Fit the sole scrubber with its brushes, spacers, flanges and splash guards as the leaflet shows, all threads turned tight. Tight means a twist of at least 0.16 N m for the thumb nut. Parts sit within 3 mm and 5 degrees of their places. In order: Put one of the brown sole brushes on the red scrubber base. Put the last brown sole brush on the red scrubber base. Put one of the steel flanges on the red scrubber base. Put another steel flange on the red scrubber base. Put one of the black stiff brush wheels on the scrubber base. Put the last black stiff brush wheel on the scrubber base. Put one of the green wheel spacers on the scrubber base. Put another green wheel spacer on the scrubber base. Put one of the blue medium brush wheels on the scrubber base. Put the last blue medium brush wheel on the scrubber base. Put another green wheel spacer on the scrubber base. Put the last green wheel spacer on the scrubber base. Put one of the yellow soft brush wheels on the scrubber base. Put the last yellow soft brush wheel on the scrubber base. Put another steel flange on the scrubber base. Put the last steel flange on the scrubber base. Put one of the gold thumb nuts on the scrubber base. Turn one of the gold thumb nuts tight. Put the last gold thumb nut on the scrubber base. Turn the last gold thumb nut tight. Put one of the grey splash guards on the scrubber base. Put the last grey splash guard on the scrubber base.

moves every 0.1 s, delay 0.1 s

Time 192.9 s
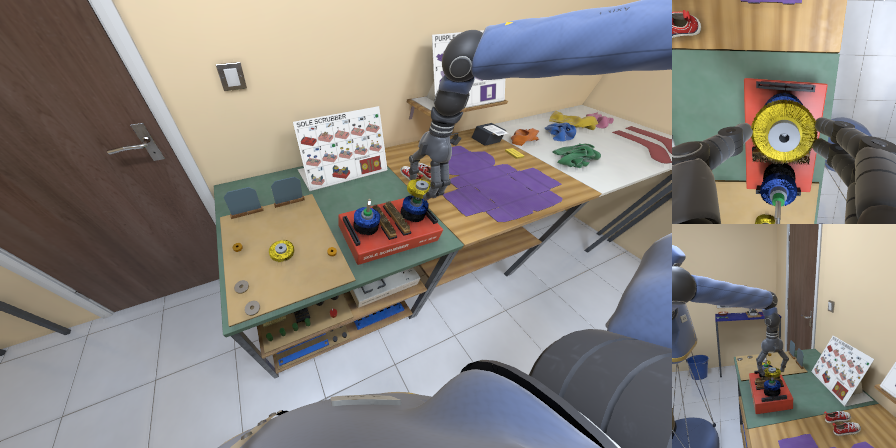C548 R572623403500600499532499405081t500447677i515549678m485550678e652509333 E488547

R499504499
R500504499
R500504499
R499504498
R499503498
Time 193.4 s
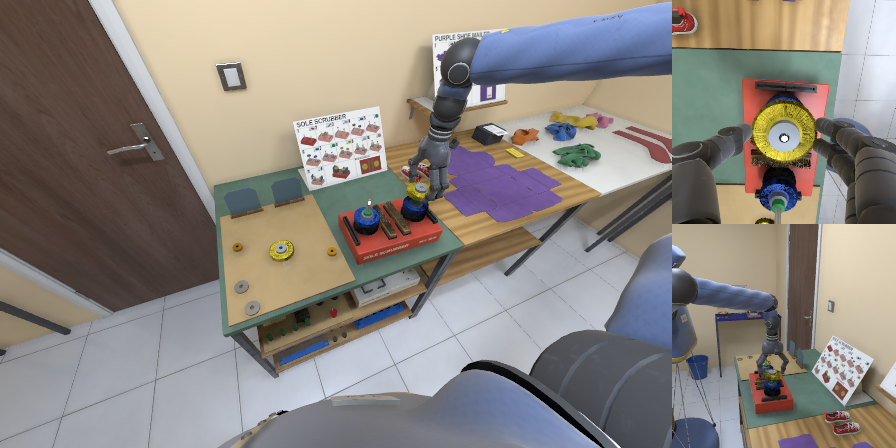C548 R573626403500600499532499405081t500447677i515549678m485550678e652511334 E488547

R499504499e500501501
R499504499
R499504499
R499504499
R500504499
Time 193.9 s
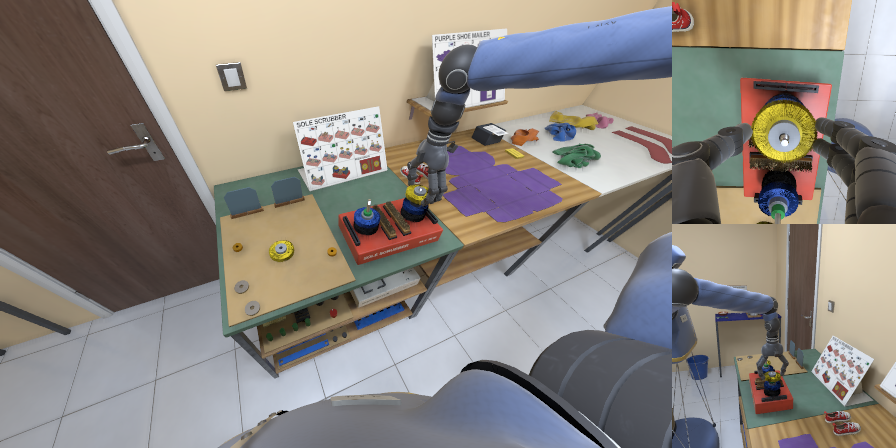C548 R573630403500600499532499405081t500447677i515549678m485550678e651511335 E488547

R500504499
R499504498
R499504499
hold
R499498499
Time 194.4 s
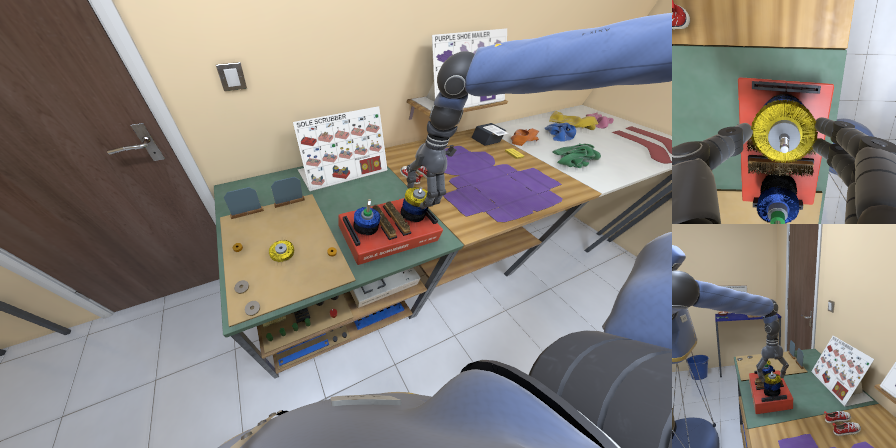C548 R573632403500600499532500405081t500447677i515549678m485550678e651513335 E488547

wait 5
Rt500516498i500487499
Rt500507500i500494500m500494500
R500498499t500499500i500501500m500501500
R500497499t500498500i500502500m500502500
R499496498t500497500i500503500m500503500
R499489498t500497500i500504500m500504500
R498481499t500492500i500509500m500509500
R493474498t500493500i500509500
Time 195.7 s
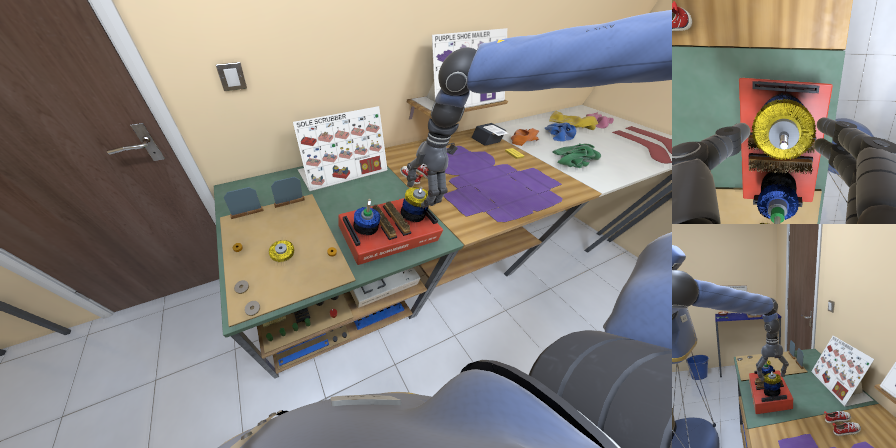C548 R573629402500600499532500405088t500443677i515553678m485554678e652512335 E488547

R485474495t500495500
R471482491e485488509
R457493488e477489517
R448503487m500501500e472493523
R446509486500500500500e469497526
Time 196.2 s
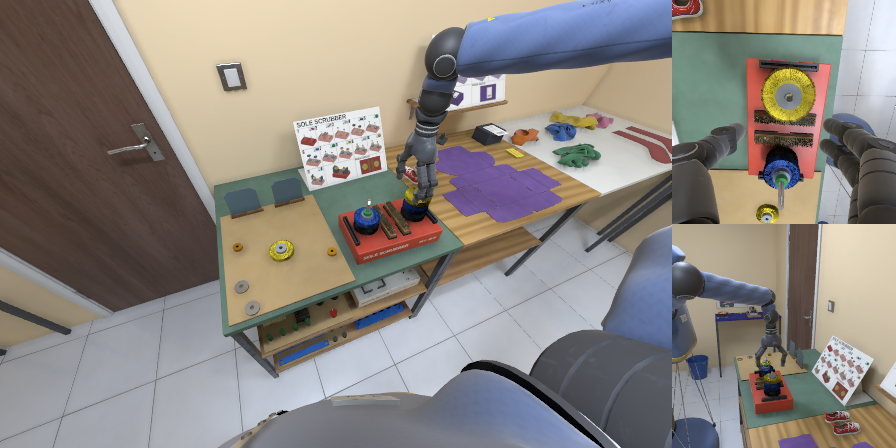C548 R559621399500600500532500405102t500437677i515561678m485561678e646506338 E488547

R447512485e468499526
R447513485e466501526
R447515484e465503526
R446514485e463504526
R446514485e461506526
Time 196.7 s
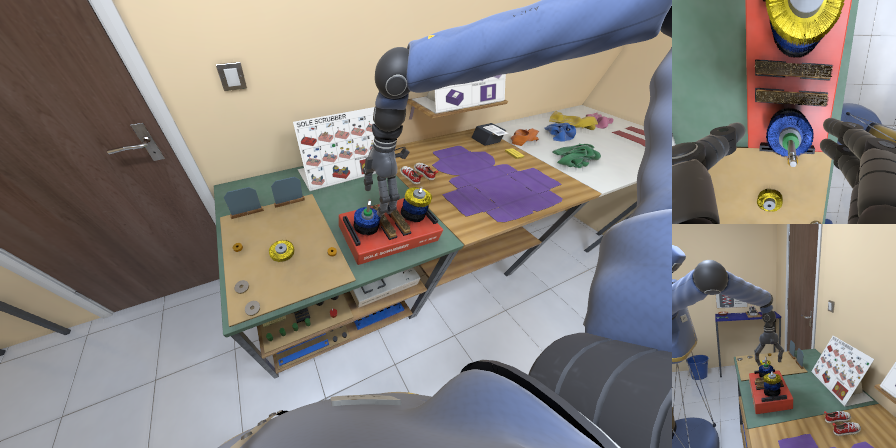C548 R528630391501600500532500405102t500437677i515561678m485561678e622504355 E488547

R447514485e459507525
R447514486e458507523
R447514485e456508522
R447514485e455511521
R447514486e454511519
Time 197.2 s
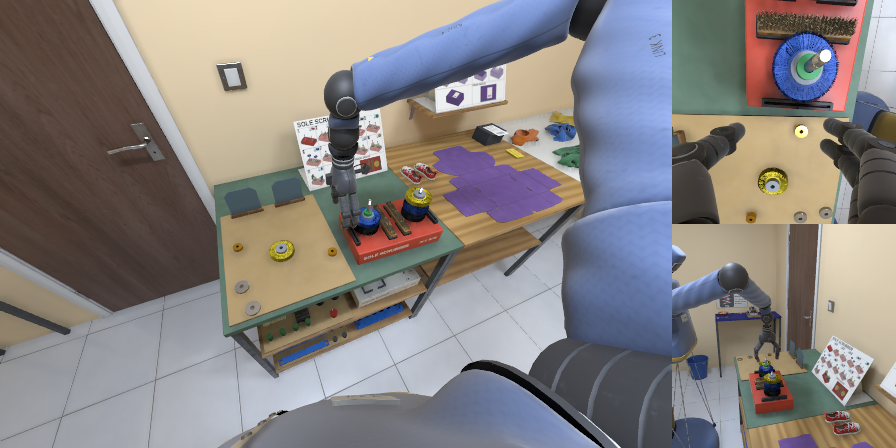C548 R503637385501600500532499405102t500437677i515561678m485561678e603506366 E488547

R447514486e452511517
R447513485e451511515
R447514485e451513514
R447515485e451515512
R448518485e449517510
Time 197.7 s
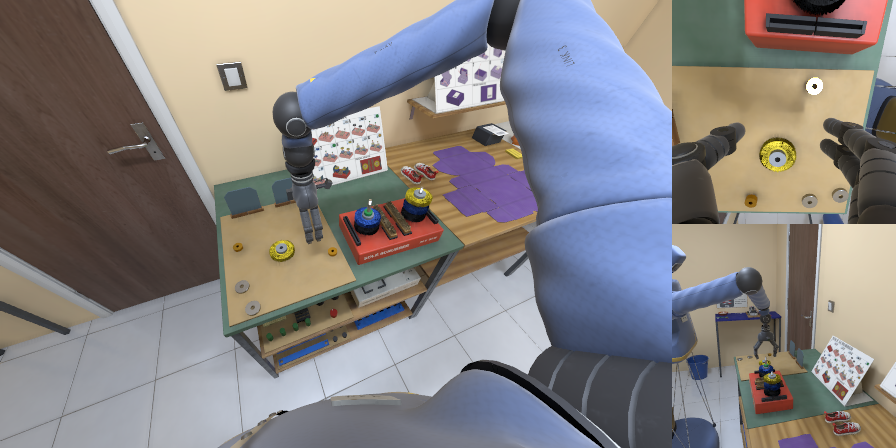C548 R476646378501600499532499405102t500437677i515561678m485561678e576511375 E488547

R451521486
R457525489
R466527491
R480524493
R492517497
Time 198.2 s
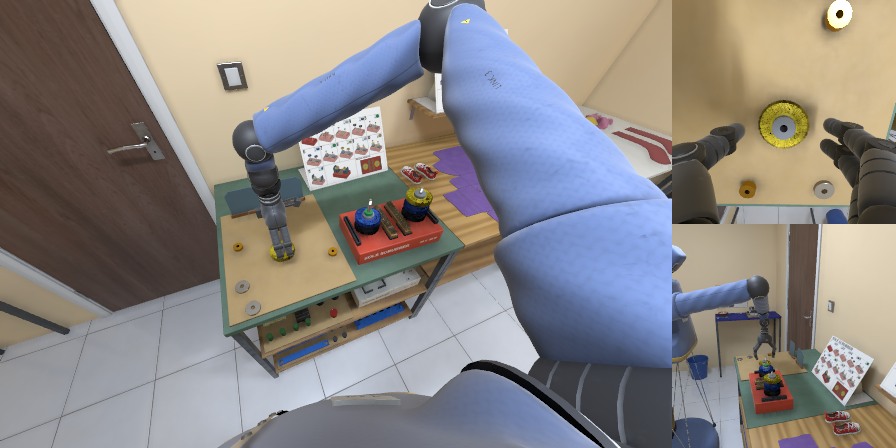C548 R454658373501600499532499405102t500437677i515561678m485561678e551521379 E488547

R499508499
R500502499
hold
hold
hold
R499501499
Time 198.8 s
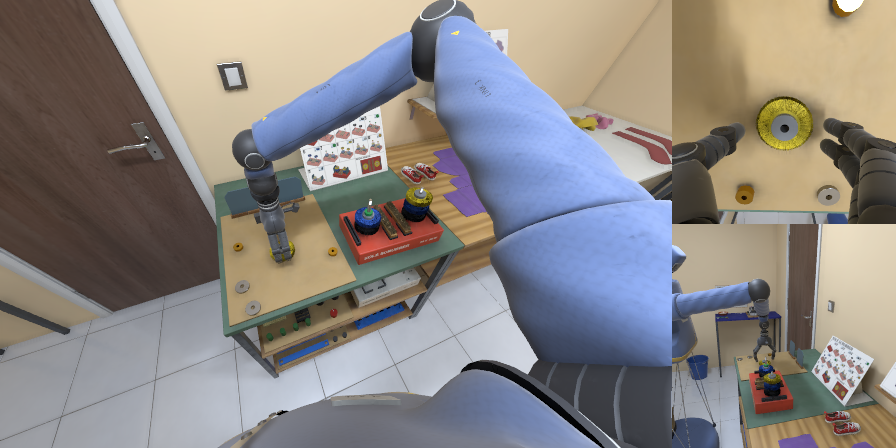C548 R453662373500600500532500405102t500437677i515561678m485561678e549524380 E488547

R500503499
R500504500
R500504500
R499504499
R499504499e497501500
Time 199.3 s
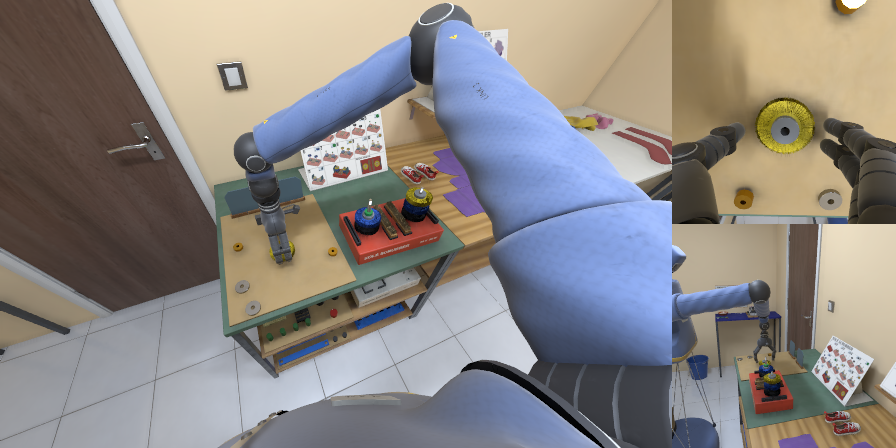C548 R453664373500600500532500405102t500437677i515561678m485561678e549526380 E488547

R499504499e497501500
R500503499e500504501
R500504499
R499504499
R499504499
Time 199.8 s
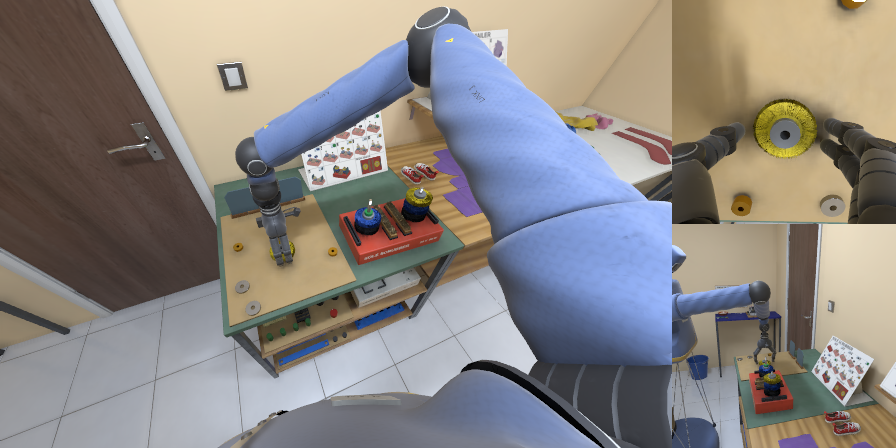C548 R453667373500600500532500405102t500437677i515561678m485561678e548527381 E488547

R499503499
hold
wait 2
Rt500505500i500495500m500496500
hold
Rt500505500m500496500
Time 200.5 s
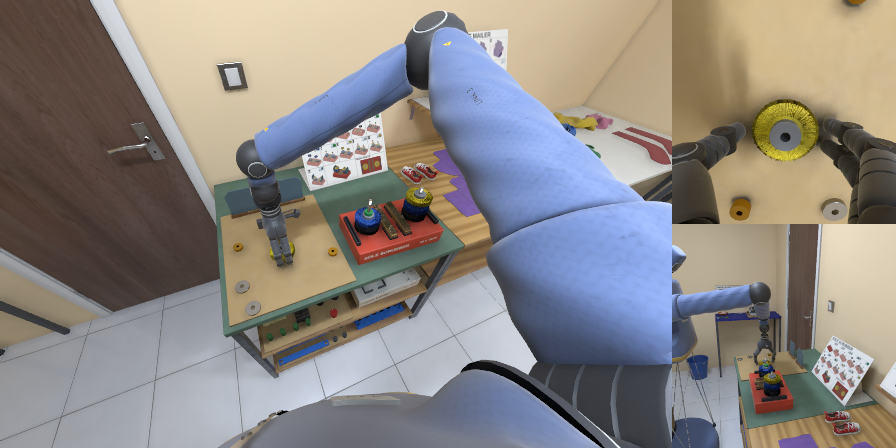C548 R453668373500600500532500405098t500439677i515559678m485560678e547528381 E488547

Ri500495500m500495500
Ri500495500
Rt500502500m500495500
Rt500502500i500495500m500495500
Rt500503500i500495500m500495500
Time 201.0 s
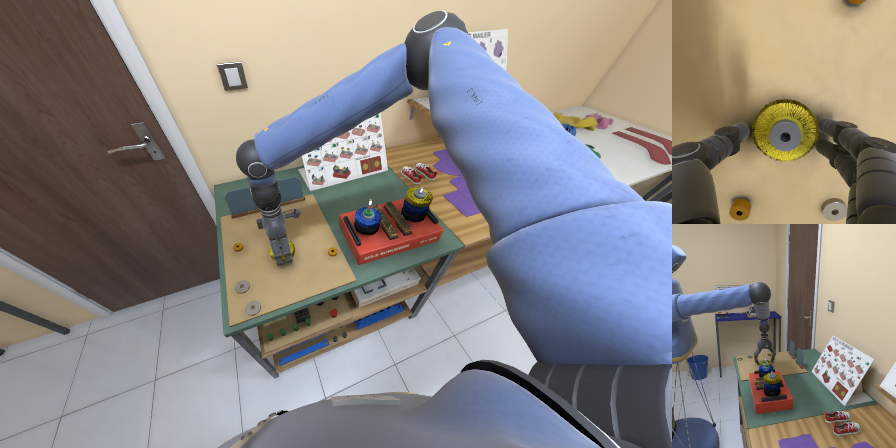C548 R453668373500600500532500405088t500443677i515553678m485554678e547528381 E488547

Rt500504500i500495500m500495500
Rt500499500i500500499m500495500
Rt500502500i500498500m500499500
Rt500508499i500494499m500495499
Rt500515499i500489499m500491499
Rt500517499i500488499m500489499
R499497499t500517499i500487499m500487499
R499493499
R501485499
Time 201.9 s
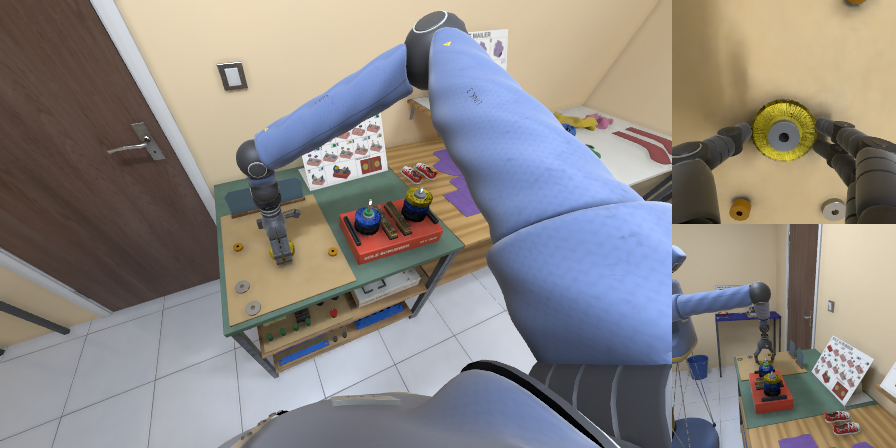C548 R453668373500600500532500405081t500446677i515549678m485550678e547528381 E488547

R503477499
R511468501
R521461503e527472494
R531458505
R537460506
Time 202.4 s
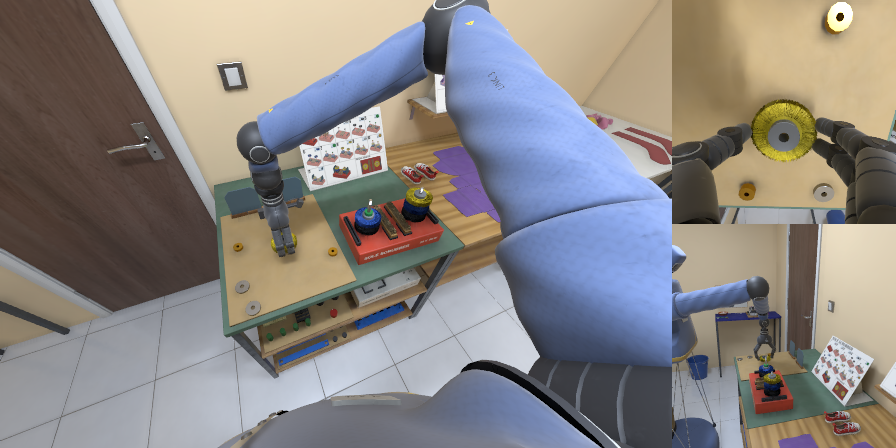C548 R458656374500600500532500405081t500446677i515549678m485549678e555519379 E488547

R542464508
R544466509
R544468508e548480486
R545470508e547481484
R546471509e548484483
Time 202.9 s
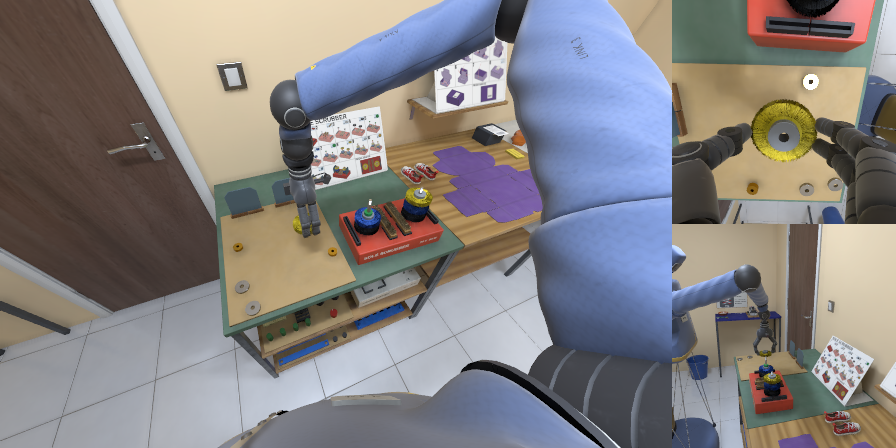C548 R480637378499600500532500405081t500446677i515549678m485549678e580506373 E488547

R547471508e549487481
R547471509e548488479
R547472508e546489478
R547472509e545491477
R547474509e544493476
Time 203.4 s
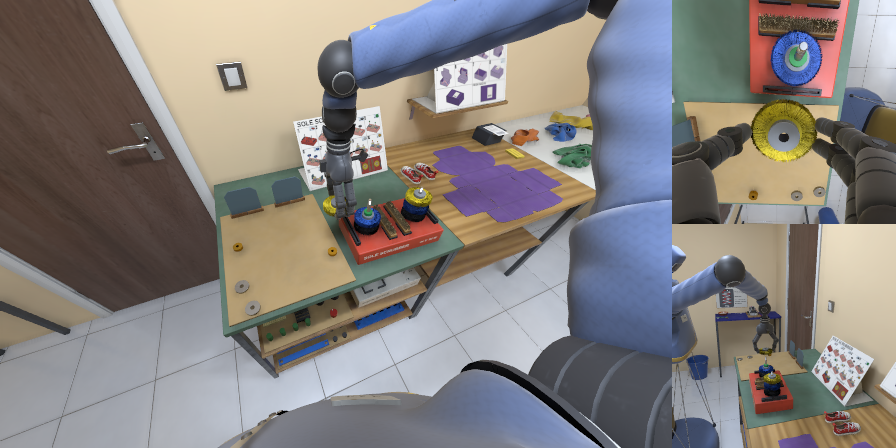C548 R505622383499600500532500405081t500446677i515549678m485549678e605498361 E488547

R545481508e540498478
R539490506e533502482
R528500505
R514508503
R505510501
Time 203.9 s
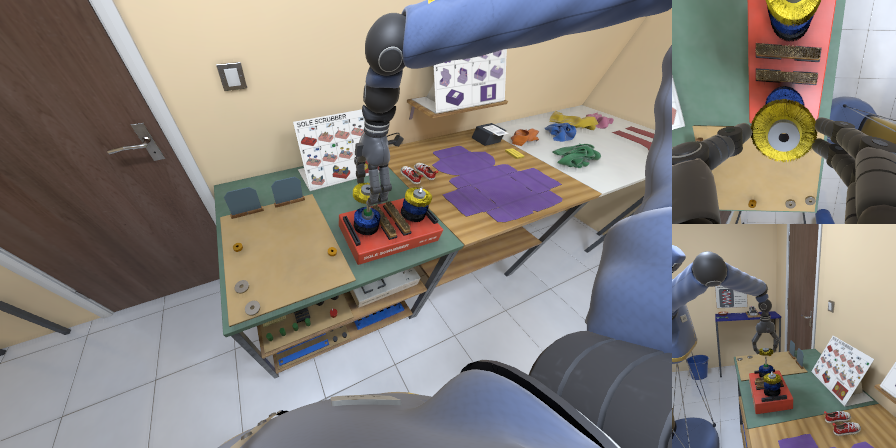C548 R526615387499600500532500405081t500446677i515549678m485549678e624497351 E488547

R500505499
hold
hold
hold
hold
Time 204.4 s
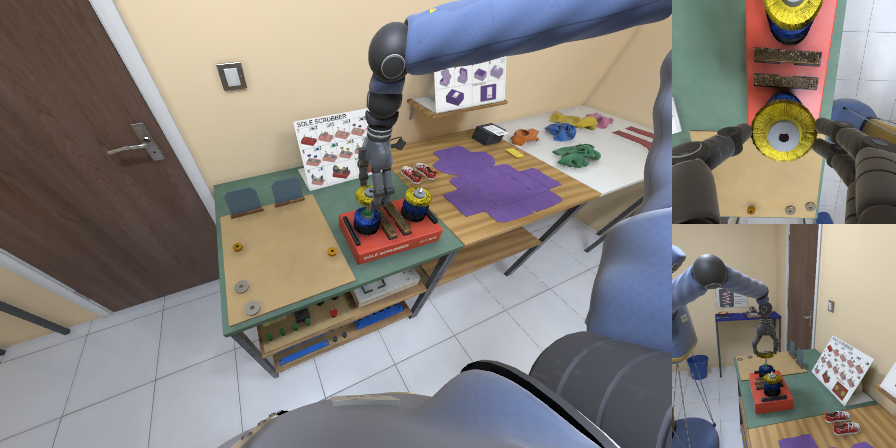C548 R528618387500600500532500405081t500446677i515549678m485549678e625499351 E488547

hold
R498499499
hold
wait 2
R500499498
R500501498
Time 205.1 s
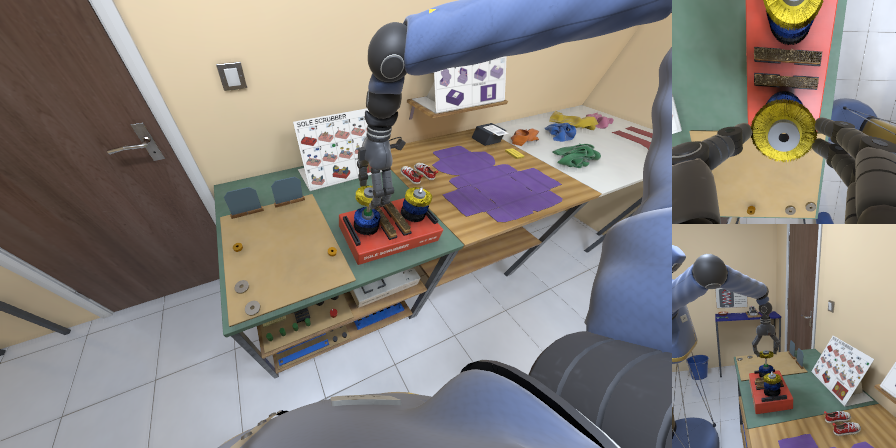C548 R527618387500600500532500405081t500446677i515549678m485549678e625499351 E488547

R500503498
R499504499
R499504499
R499504499
R499504498
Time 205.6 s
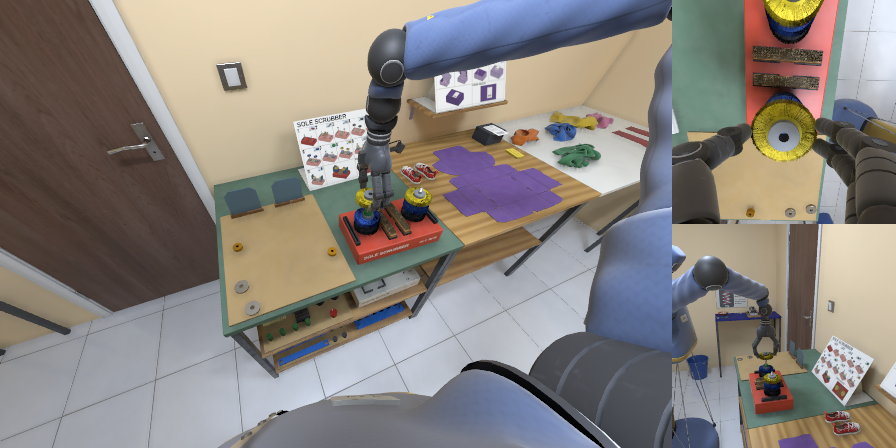C548 R528620387500600500532500405081t500446677i515549678m485549678e625500352 E488547

R499504498
R499504499
R499504499
R499504499
R500504499
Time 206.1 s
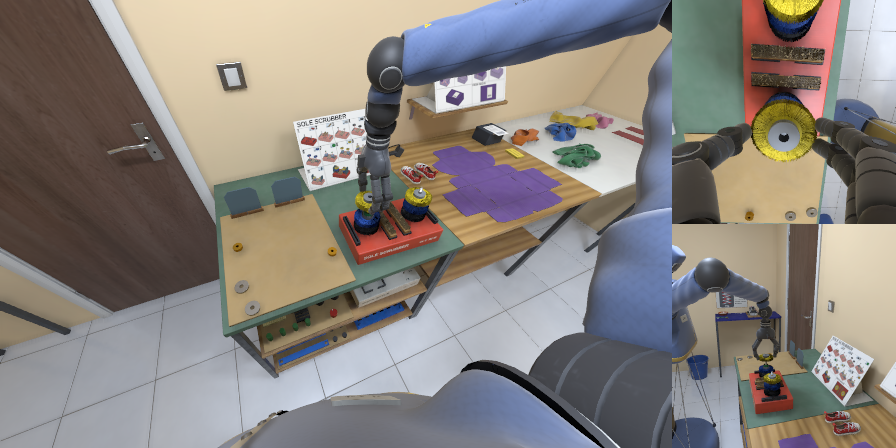C548 R527623387500600499532500405081t500446677i515549678m485549678e625502353 E488547

R500504499
R499504499
R499504498
R499504498e500502501
R499504499
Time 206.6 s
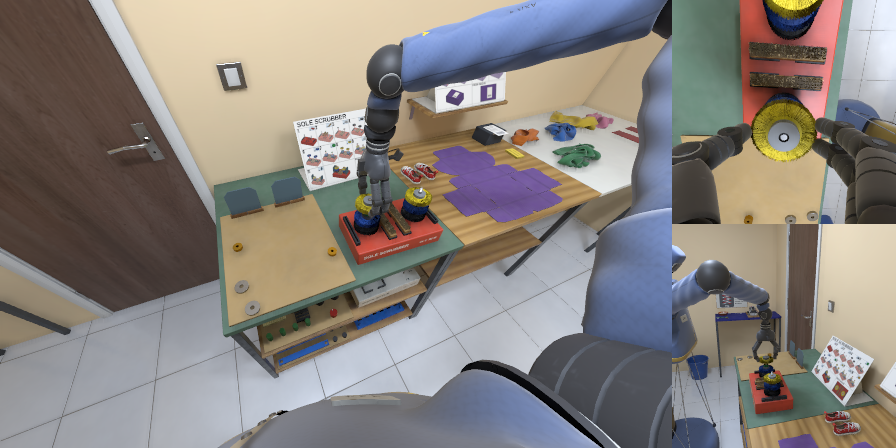C548 R528626387500600500532500405081t500446677i515549678m485549678e625504354 E488547

R499504499
R499505499
R499505499
R499504499
R499504498
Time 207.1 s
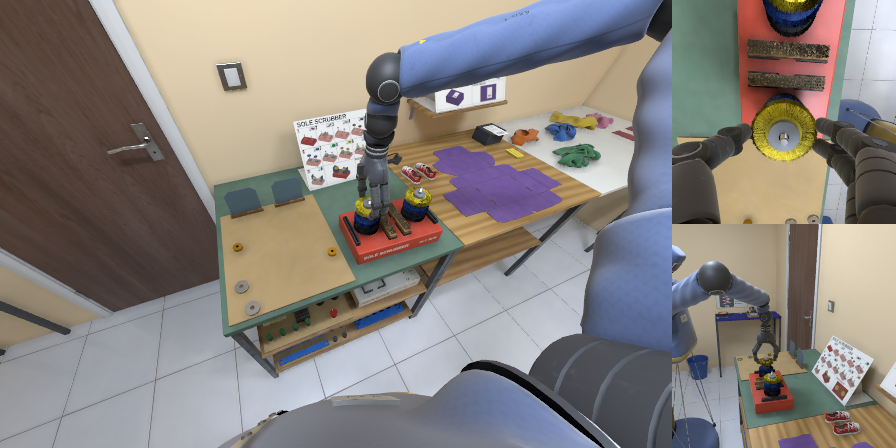C548 R527630387500600500532500405081t500446677i515549678m485549678e624505355 E488547

R499504498
R499504499
R499503499
hold
hold
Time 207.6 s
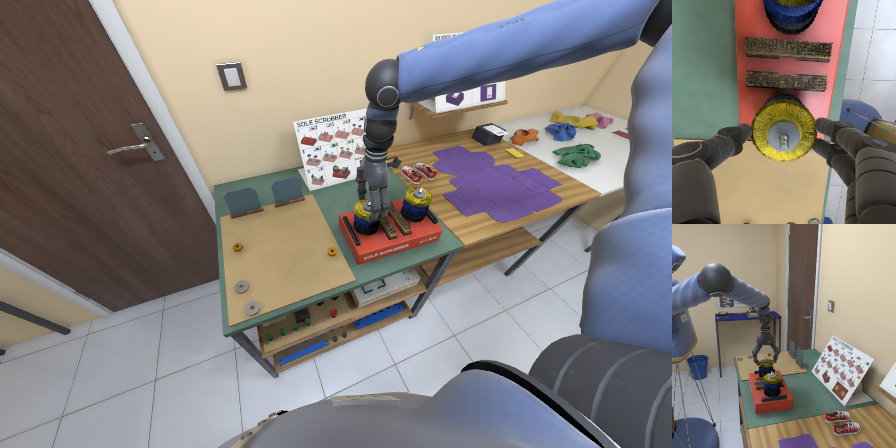C548 R527632387500600500532500405081t500446677i515549678m485549678e624507355 E488547

hold
Rt500512499i500490499m500490499
Rt500504500i500497500m500497500
Rt500499500i500501500m500501500
Rt500498500i500502500m500502500
Rt500497500i500503500m500503500
Rt500496500i500504500m500504500
Rt500488500i500514500m500513500
Rt500491500i500512500
Rt500494500
hold
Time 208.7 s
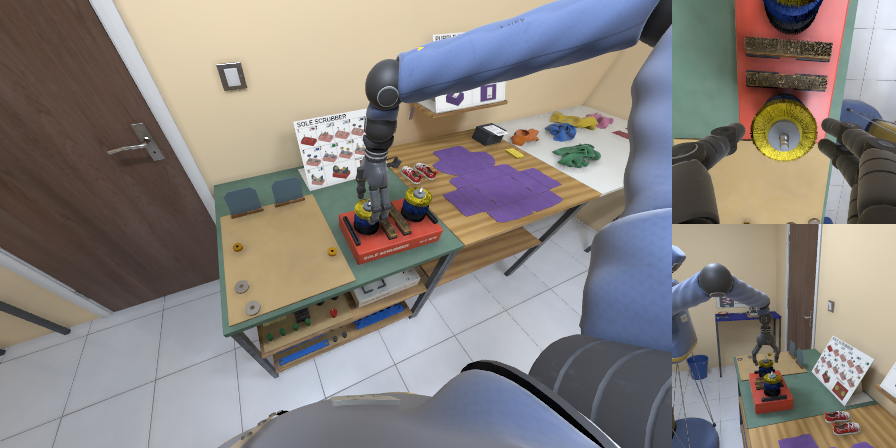C548 R527632387500600500532500405104t500435677i515561678m485561678e624507355 E488547

hold
hold
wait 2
R499491499t500511500i500491500m500492500
R499481498t500514500i500487500m500488500
R498467497m500488500e503484491
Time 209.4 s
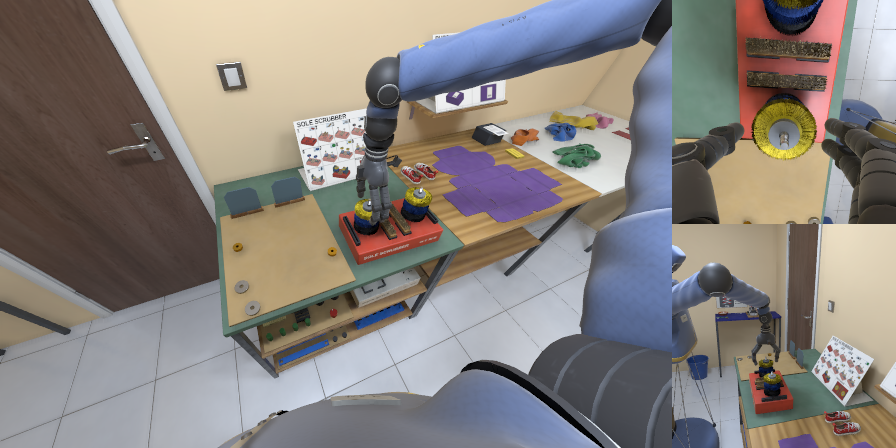C548 R527630387500600500532500405100t500439677i515560678m485561678e624506355 E488547

R495458495i500488498m500488500e501478489
R486453489i500488492m500488494e495475490
R477455482t500503500i500488489m500488490e488476494
R467463476t500508495i500488485m500487483e480479500
R460474471t500512489i500495493m500496493e474482505
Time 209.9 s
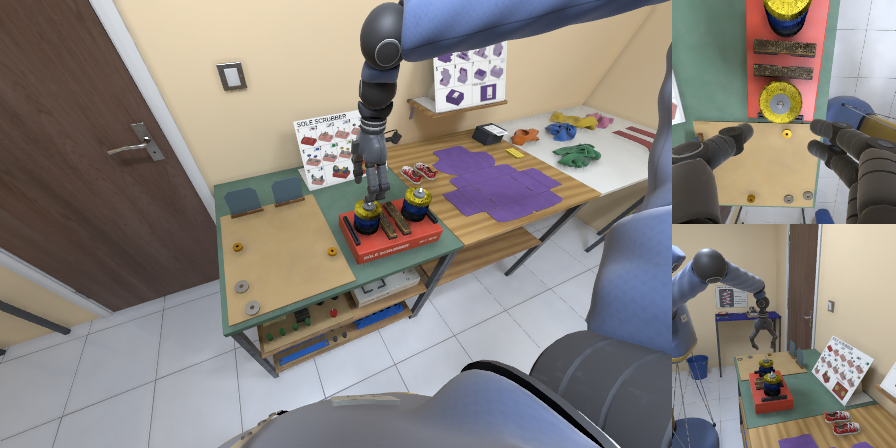C548 R521609382500600500532500405069t500449677i515540669m485541671e622494350 E488547

R456486467t500512485i500496493m500496492e469486509
R455492465t500510489i500500499m500500499e466490512
R454496465t500506501i500497498m500496497e464493513
R454497466t500499501i500500499m500499498e462493512
R455498465t500500496e460494511
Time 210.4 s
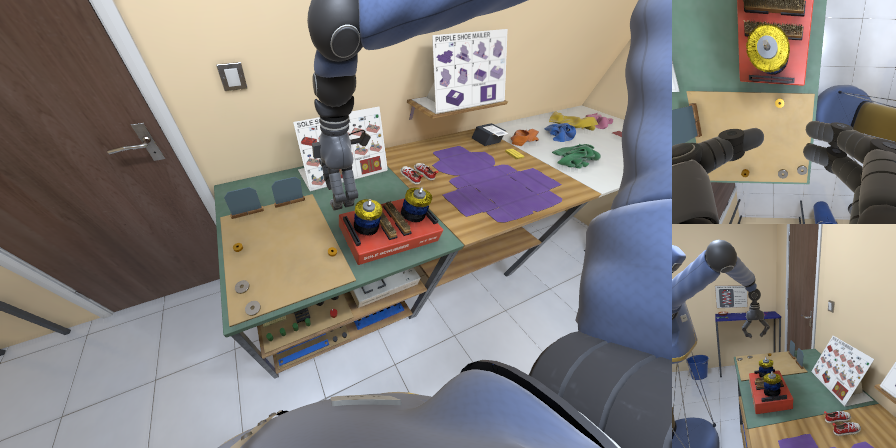C548 R498603365501600500532500405047t500465665i515534661m485534662e604486355 E488547

R454498465t500501497i500499499m500499499e459495511
R454498465t500505498i500495498m500496498e457496510
R454498465t500500498i500501500m500501500e456496508
R454498465e454496506
R454498465e453497505
